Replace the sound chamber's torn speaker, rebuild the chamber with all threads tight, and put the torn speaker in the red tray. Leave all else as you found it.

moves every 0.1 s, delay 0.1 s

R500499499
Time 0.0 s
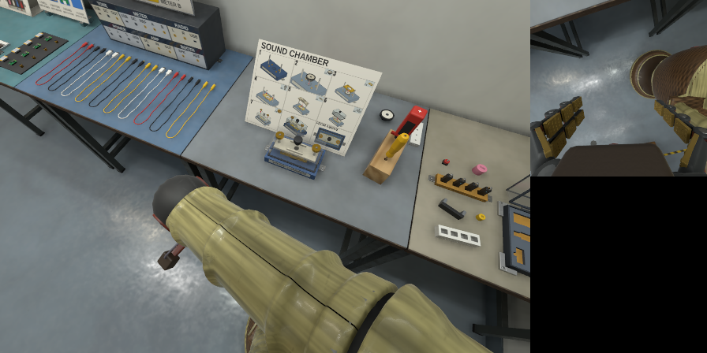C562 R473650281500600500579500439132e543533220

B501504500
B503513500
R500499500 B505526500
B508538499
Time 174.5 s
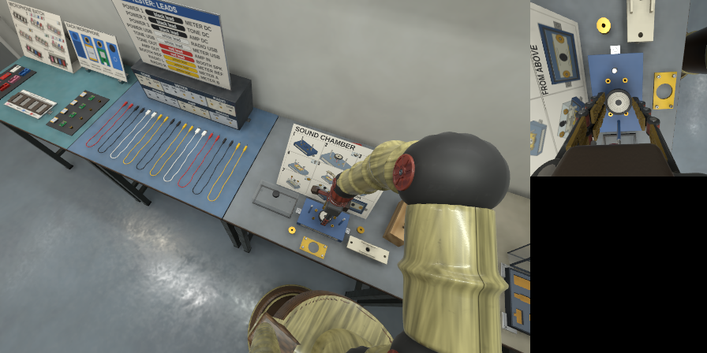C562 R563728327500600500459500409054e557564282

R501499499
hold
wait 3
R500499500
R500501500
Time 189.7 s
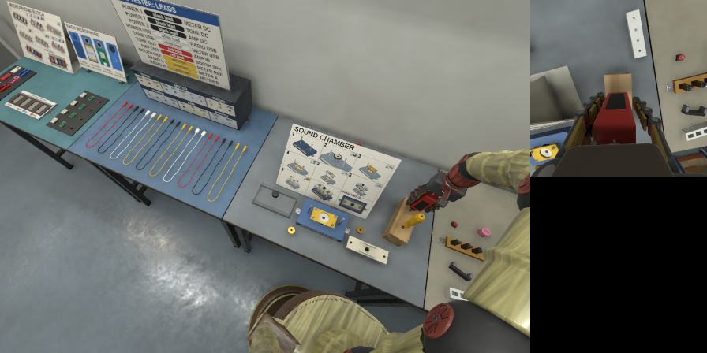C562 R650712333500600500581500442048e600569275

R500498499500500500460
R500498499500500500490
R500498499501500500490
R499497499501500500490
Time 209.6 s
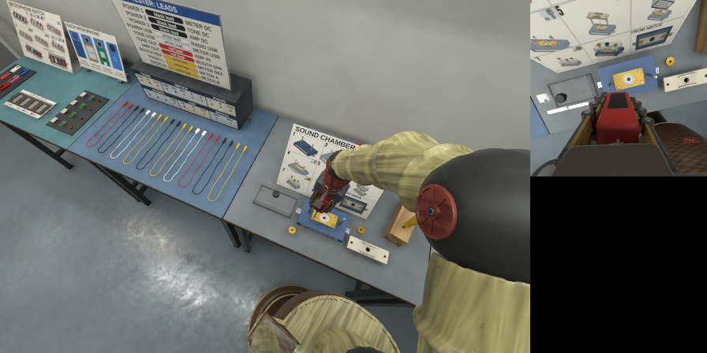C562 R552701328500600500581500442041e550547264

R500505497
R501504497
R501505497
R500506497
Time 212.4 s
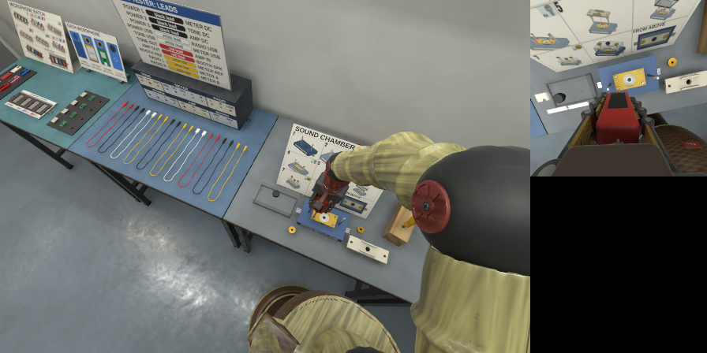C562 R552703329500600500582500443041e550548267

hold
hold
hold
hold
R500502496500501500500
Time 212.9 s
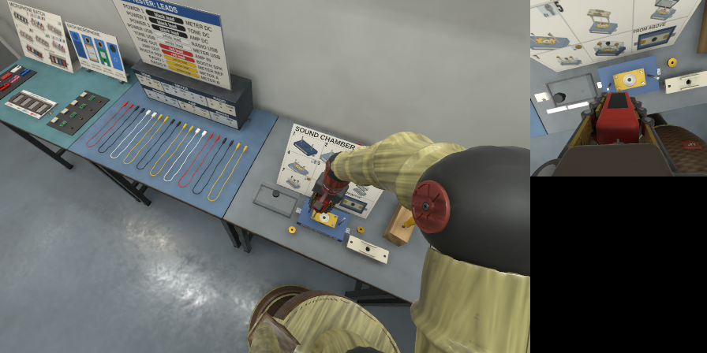C562 R552703328500600500582500443041e551548267

R500498496500499500500
R500495497
R500491497
R500489497
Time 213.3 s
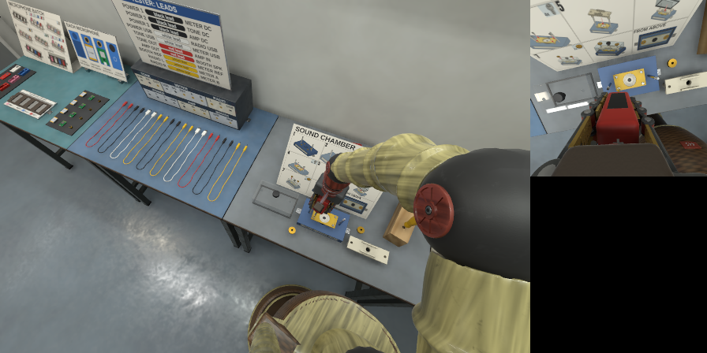C562 R552702327500600501583500444041e550548264

R501488498
R504485498
R507480500
R515480500
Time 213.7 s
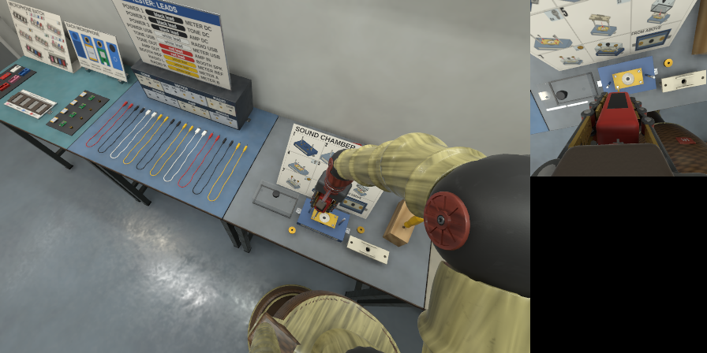C562 R553697327500600500583500444041e551546262

R524483500
R534488501
R542492502
R548496502
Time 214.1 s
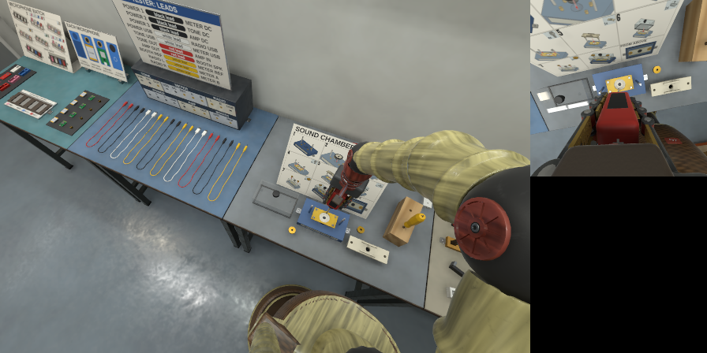C562 R565691328499600500583501444041e555543259

R551497502500501499500
R552498502
R552498501
R552498501
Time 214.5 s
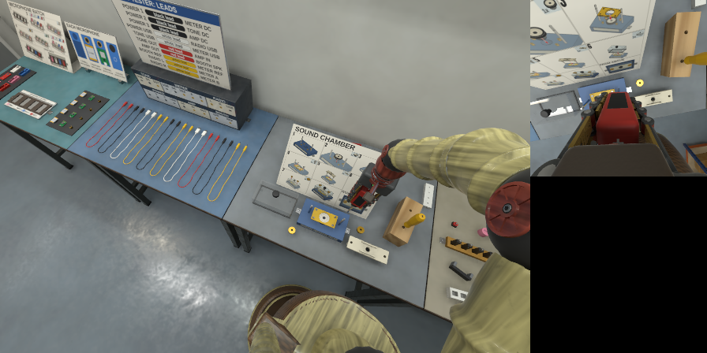C562 R587691329499600500582501443041e563545260

R552498501500501498500
R552498502
R552498503
R552498502500500499500
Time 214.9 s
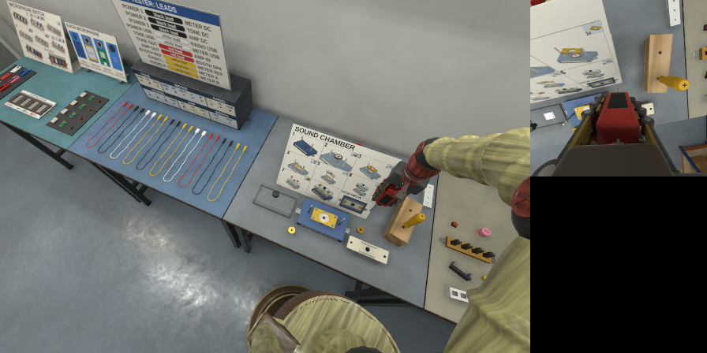C562 R609691331499600500582501443041e573548263

R552498502
R552498502500501499500
R552498502
R548498502
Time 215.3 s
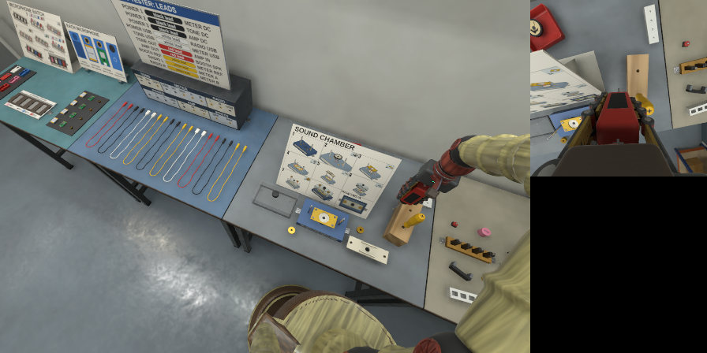C562 R631692332499600500581501442041e584553266

R543498501
R533497501
R521497500
R510497499
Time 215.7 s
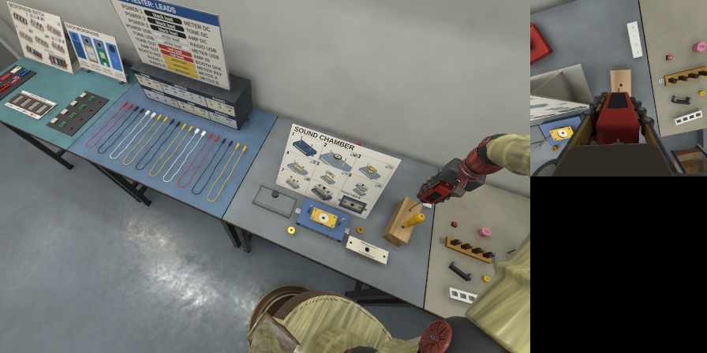C562 R648692333499600500581501442041e593558268

R503497499
hold
hold
hold
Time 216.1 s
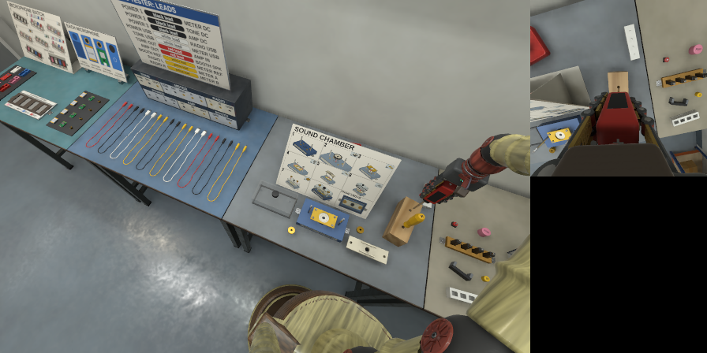C562 R650692333500600500581500442041e594559269

hold
R499506499
R499514499
R499519498
R500519499
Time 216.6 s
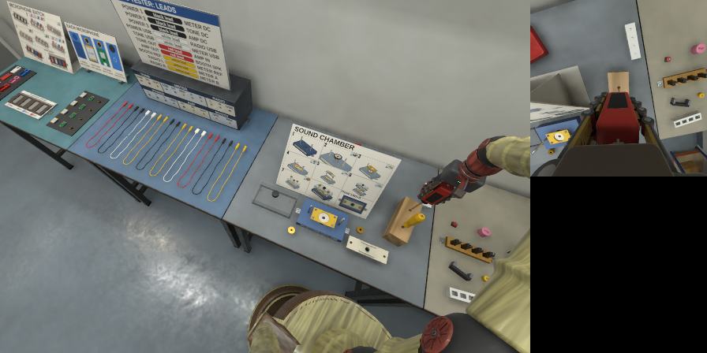C562 R649695333500600500581500442041e596560270

R500520498
R500519498
R500517499
R500517499
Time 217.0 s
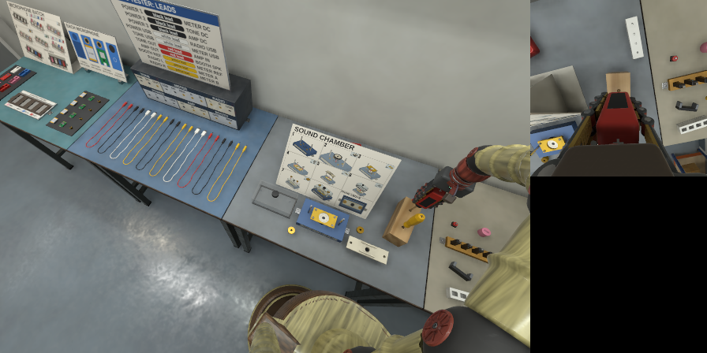C562 R649705333500600500581500442041e598565273

R500513499
R500508499
hold
R500499499
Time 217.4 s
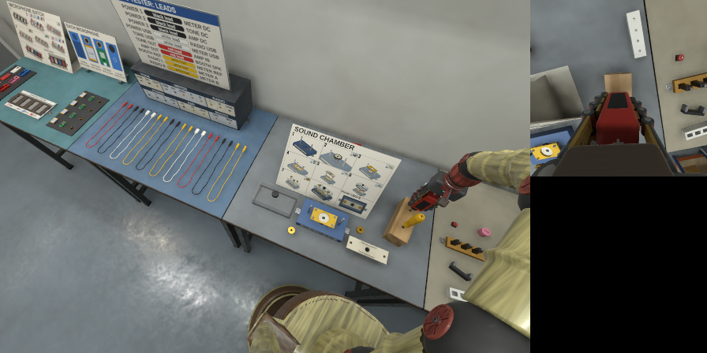C562 R649712333500600500581500442041e600569275

hold
hold
R500498499500500500527
hold
hold
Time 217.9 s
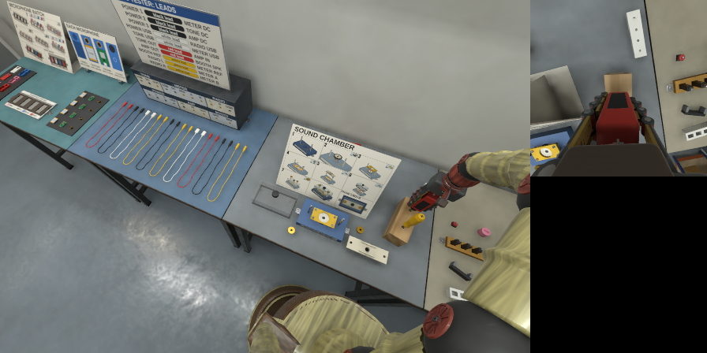C562 R649712333500600500581500442041e600569275

hold
hold
hold
hold
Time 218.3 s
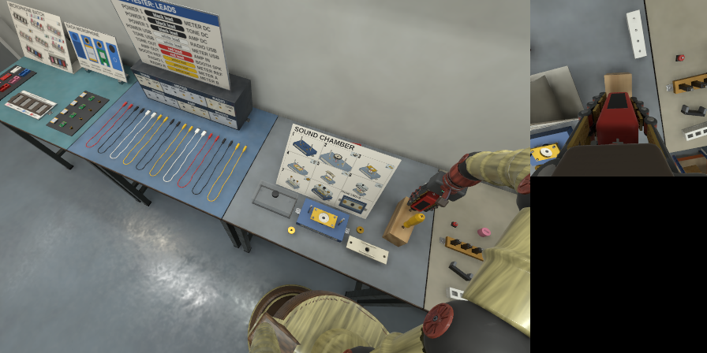C562 R650712333500600500581500442052e600569275

hold
hold
hold
R500495499
R500489499
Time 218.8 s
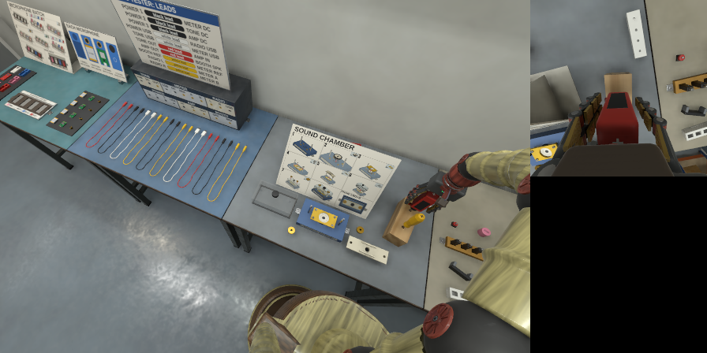C562 R649712333500600500581500442068e600569275

R500479498
R499469498
R499459498
R500451499
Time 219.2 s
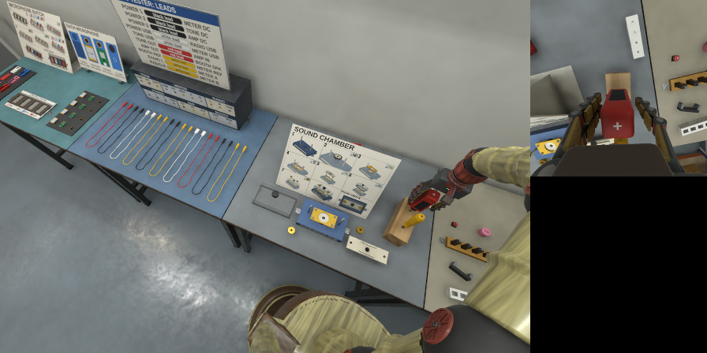C562 R649704333500600500581500442068e598565272

R500452499500501500500
R499460498500503500500
R494472494500505500500
R487484489500507501500
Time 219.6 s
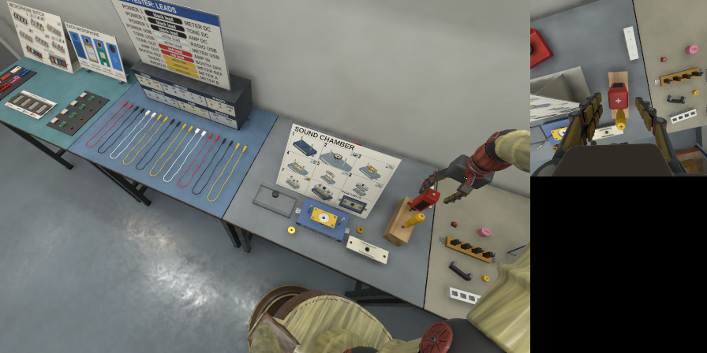C562 R649685333500600500580500440068e593555267

R479497482500511501500
R472508476500516500500
R467517472500520500500
R464522471500524501500
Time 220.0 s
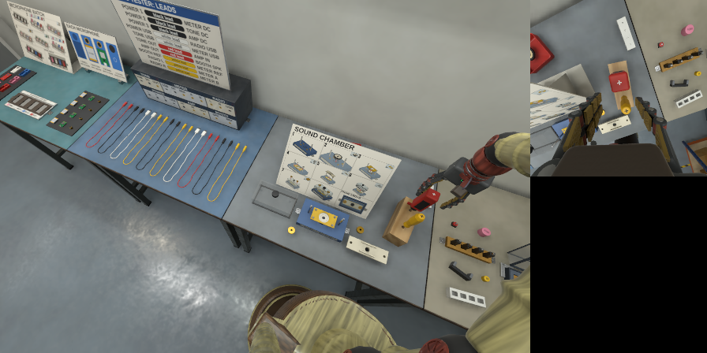C562 R641684326500600501569500428068e586550261

R463524471500527501500
R464524470500528500500
R464524469499529501500
R464525470500529501500
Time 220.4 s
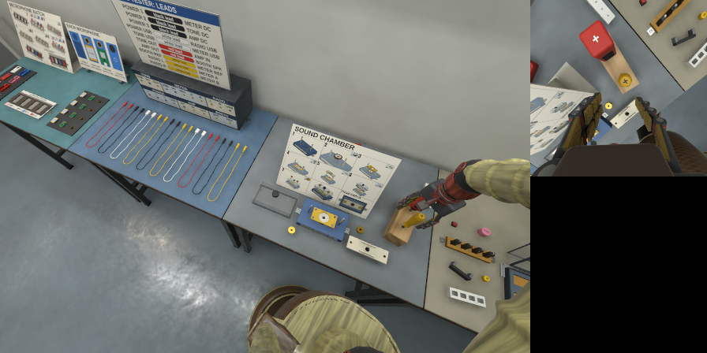C562 R625694314501600501536500407068e581548257

R466526473500527500500
R470527475500525501500
R474529478500523501500
R479530481500520501500
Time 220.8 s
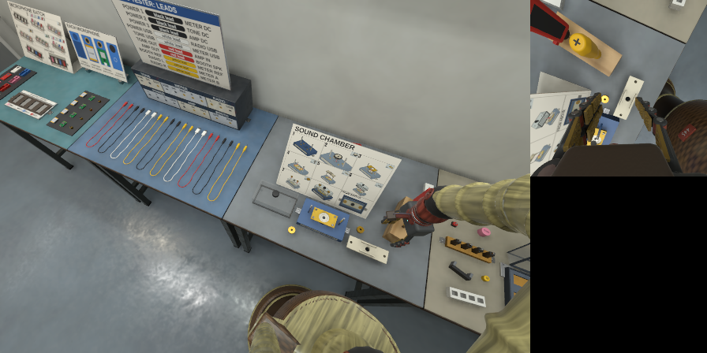C562 R611706303500600500495500400068e578549256

R483531485500517500500
R488533489500515500500
R492531492501513500500
R496524495501509500500
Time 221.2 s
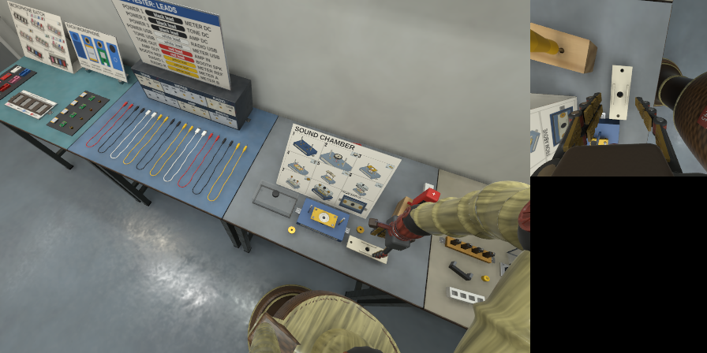C562 R603721297500600499468499405068e580555262

R498514497501505500500
hold
R500499499
R500498499500500500500
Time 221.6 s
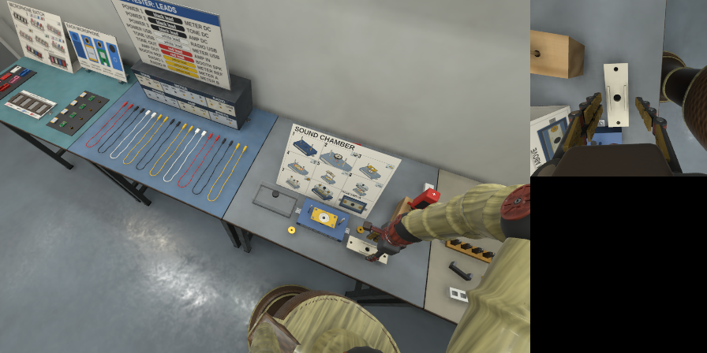C562 R602728295500600500459500409068e582560265

hold
hold
R501506500
R501512501
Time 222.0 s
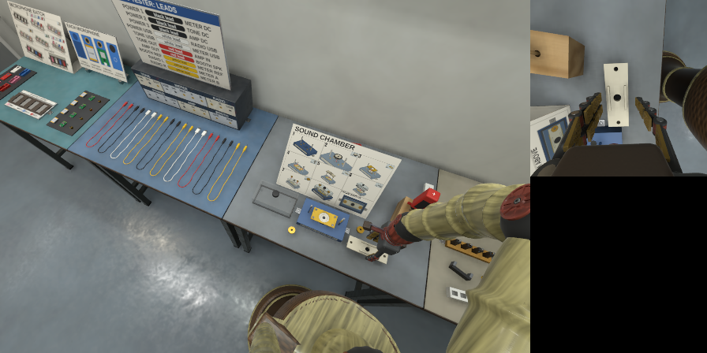C562 R602728295500600500459500409068e582560266

R500516500
R500515499
R500512498
R500507498
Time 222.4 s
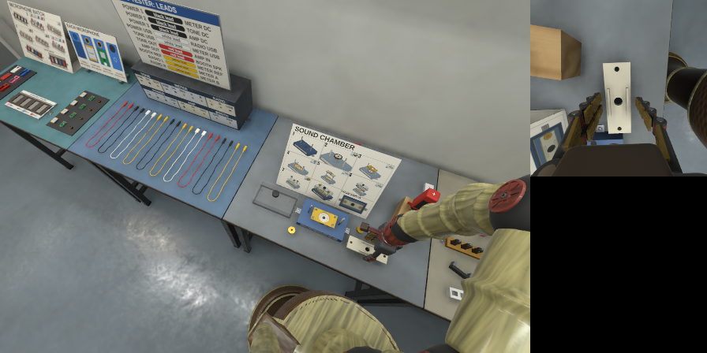C562 R602735296500600500459500409068e585566270

R500502499
R500500499
hold
hold
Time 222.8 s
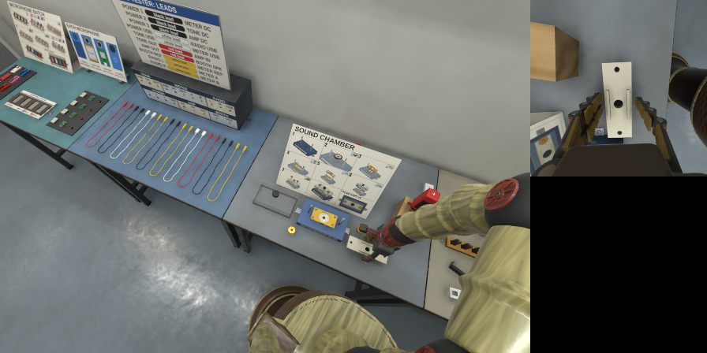C562 R602738296500600500459500409068e585568271

R500498499500501500472
hold
hold
hold
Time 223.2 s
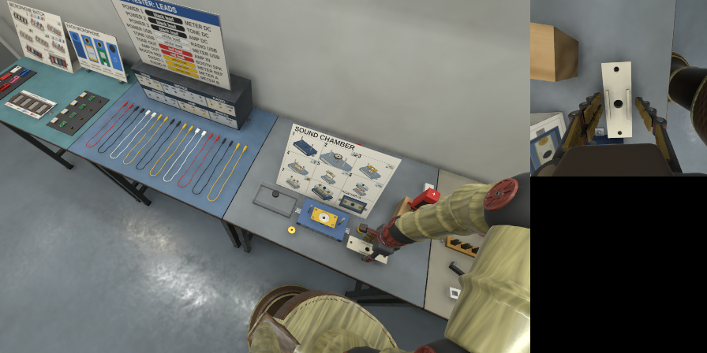C562 R602738296500600500458500409068e585568271

hold
hold
hold
hold
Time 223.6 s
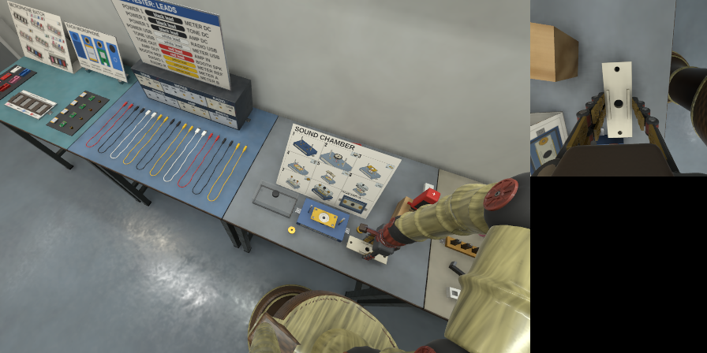C562 R602737296500600500458500409051e585568271

hold
hold
R500498499
R500493499
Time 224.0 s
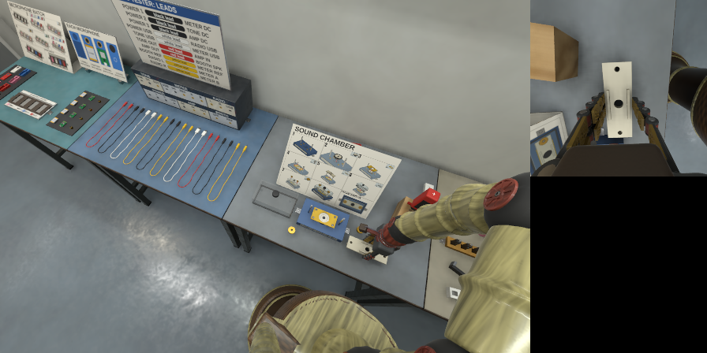C562 R602737296500600500458500409051e585568271

R500487499
R499480499
R498474500
R496472503
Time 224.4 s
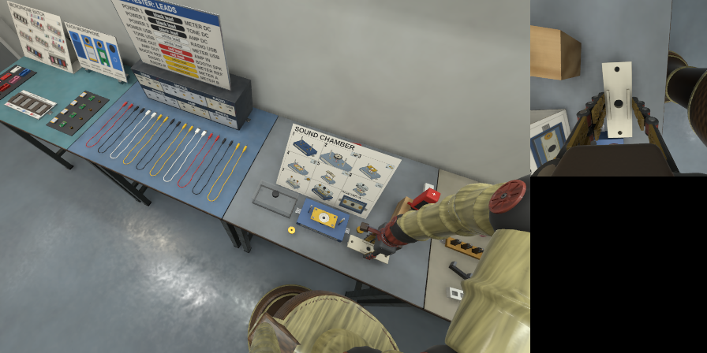C562 R601733296500600500458500409051e583564268

R493474504
R491476507
R489478509
R486480510
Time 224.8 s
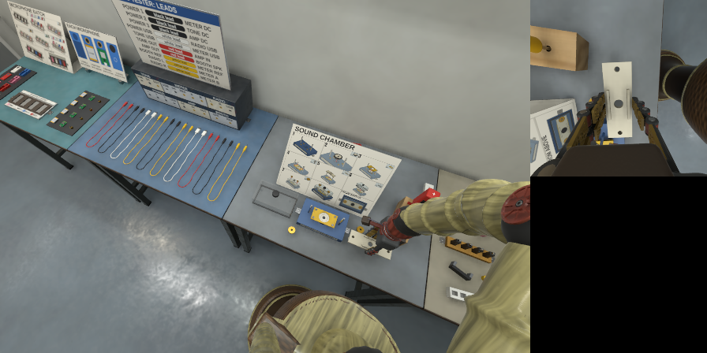C562 R599722299501600500458500409051e577556264

R484480512
R482482513
R480484515
R478486517
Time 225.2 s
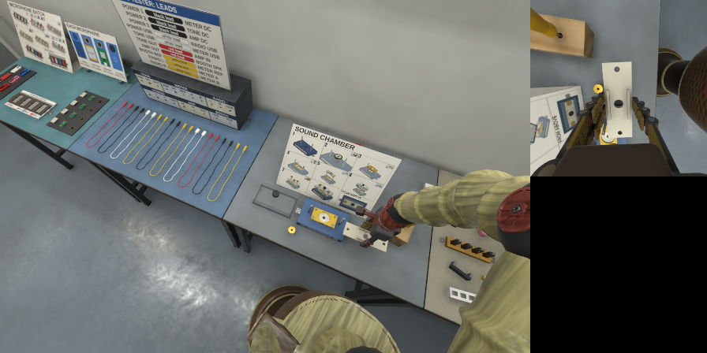C562 R592714304501600500458500409051e571551261

R475488519
R470488524501499501500
R466488527
R465488527
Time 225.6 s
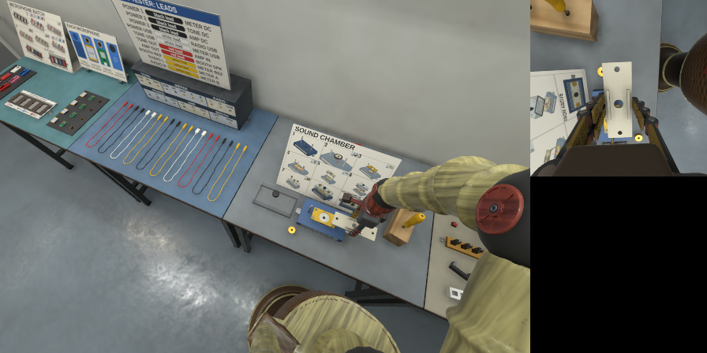C562 R581709313501600500459500409051e564549263

R467490525
R473494521
R479500516
R487506509
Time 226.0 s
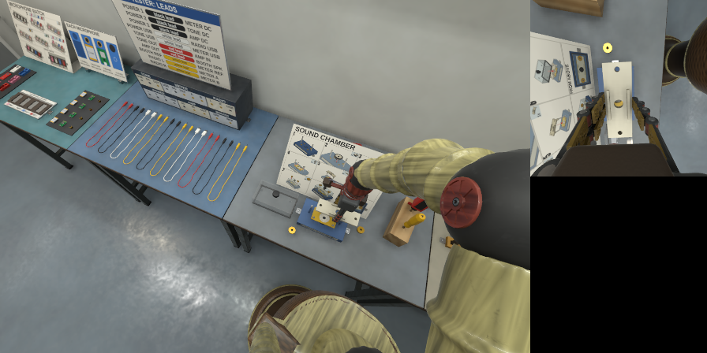C562 R567706324501600500459500409051e557549266

R494509504
R498506501
hold
R500498498
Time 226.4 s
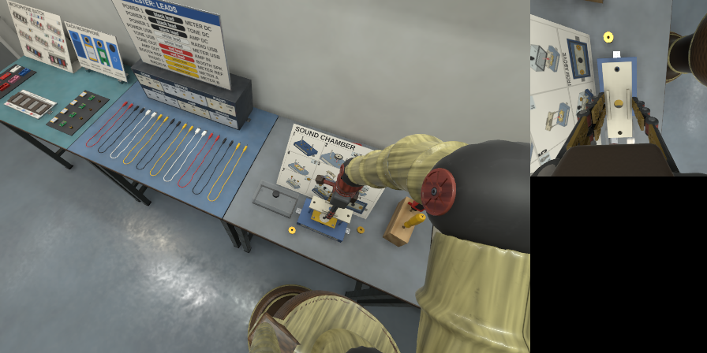C562 R563709327500600500459500409051e556552270

hold
hold
hold
R500499500
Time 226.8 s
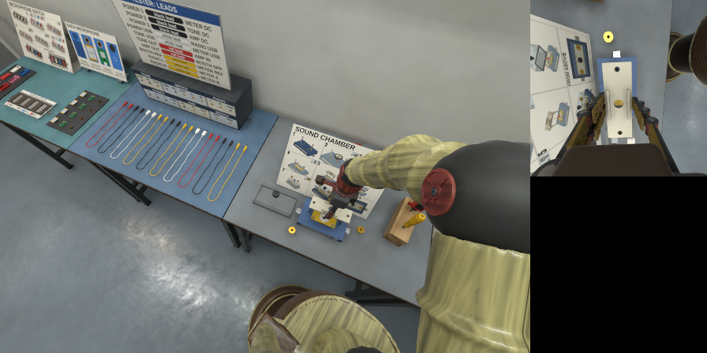C562 R563709327500600500459500409051e556552270

R500500500
R500501499
R500502499
R500502499
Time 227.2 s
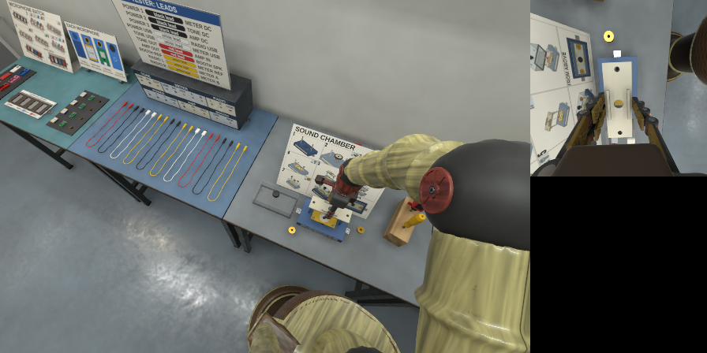C562 R563710328500600500459500409051e556552270

R500503498
R500503498
R500503499
R500502499
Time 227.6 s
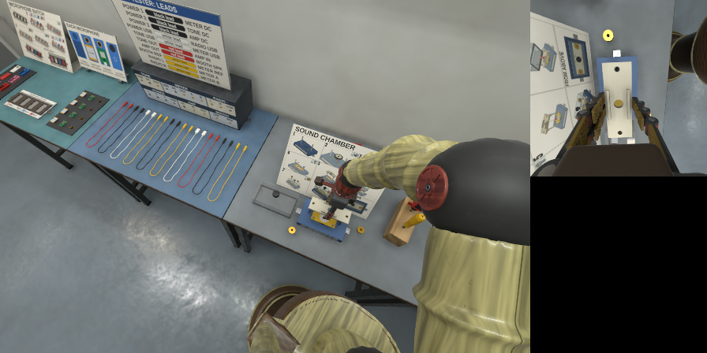C562 R563712328500600500459500409051e556553272

hold
hold
hold
hold
R501507499
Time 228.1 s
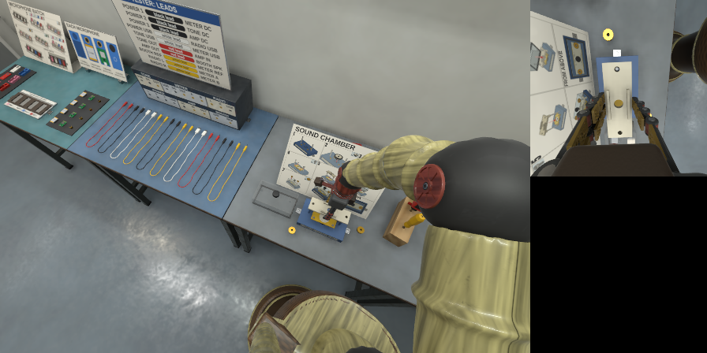C562 R563713328500600500459500409051e556554272

R501516499
R500522499
R500523499
R500523498
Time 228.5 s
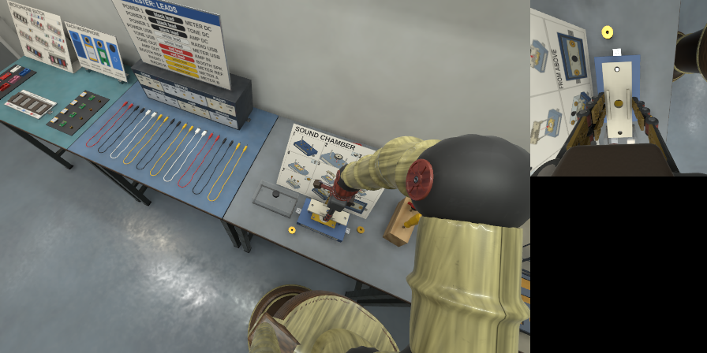C562 R563719328500600500459500409051e557558277

R500520498
R500515498
R500509499
hold
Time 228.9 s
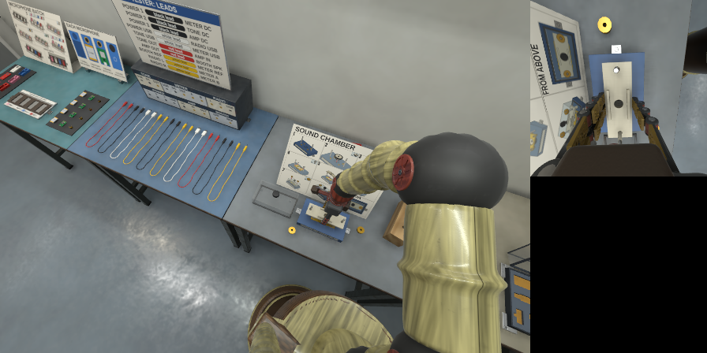C562 R563729328500600500459500409051e557565282

hold
R500500499500500500513
hold
hold
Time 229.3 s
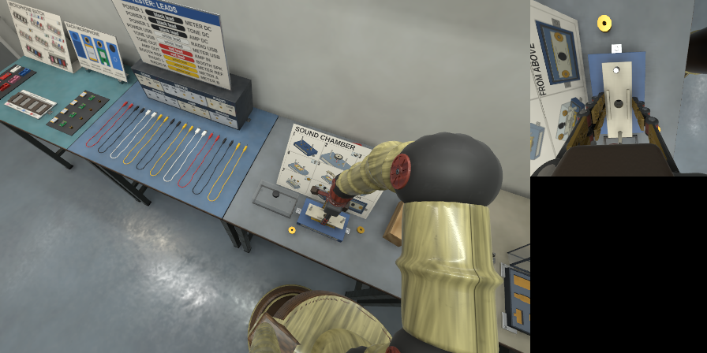C562 R563730328500600500459500409051e558565284

hold
hold
hold
hold
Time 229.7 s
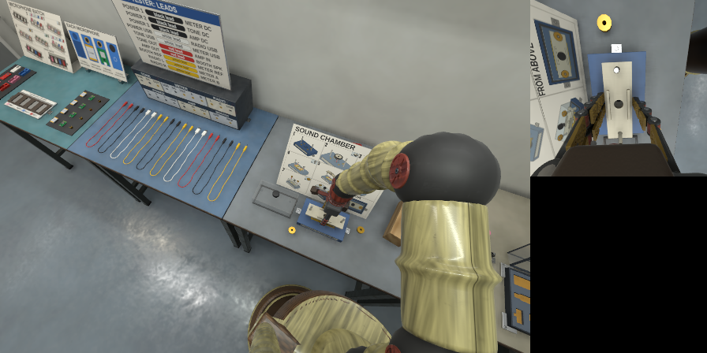C562 R563730328500600500459500409059e558566284

hold
R501497498
R501492498
R500486499
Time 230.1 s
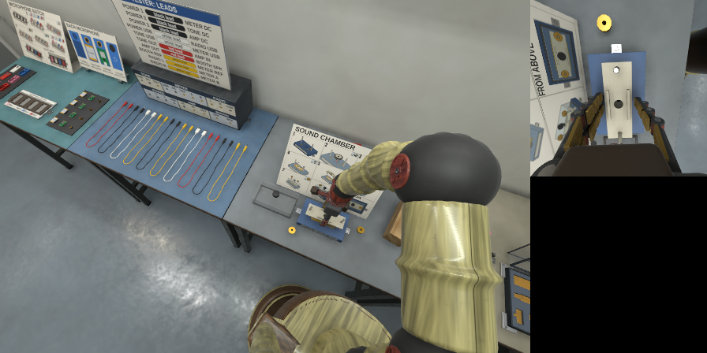C562 R563730328500600500459500409064e558566283

R499480499500498500500
R498477499500496500500
R494478501500492500500
R489481503500488500500
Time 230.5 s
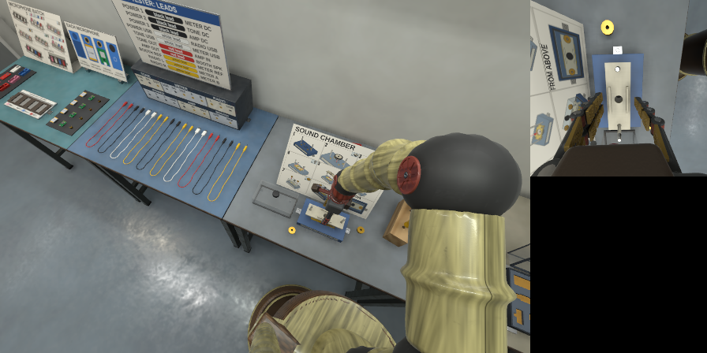C562 R563723328500600500462500408064e557560279

R484483507500485500500
R479486509499482500500
R472489511499477500500
R467492513500472501500
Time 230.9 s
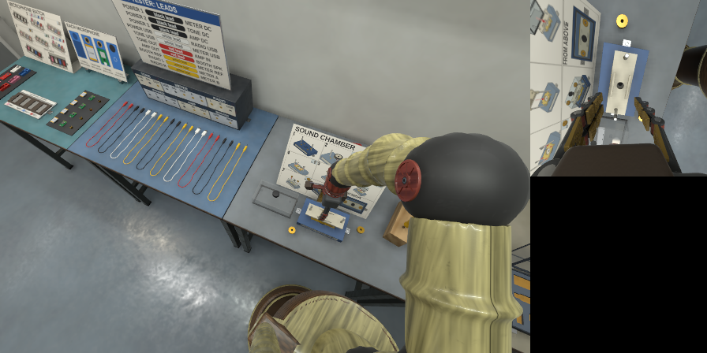C562 R556716331501600500483500401064e552557277

R462493516500465501500
R458494518500460500500
R455494519500458500500
R454494518500458501500
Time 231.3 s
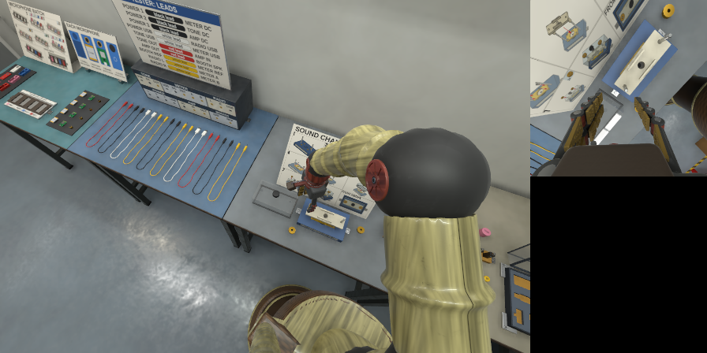C562 R540714338501600500534499406064e544557279

R457494518500462501500
R461496516500467501500
R468500513500475501500
R476504509501482501500
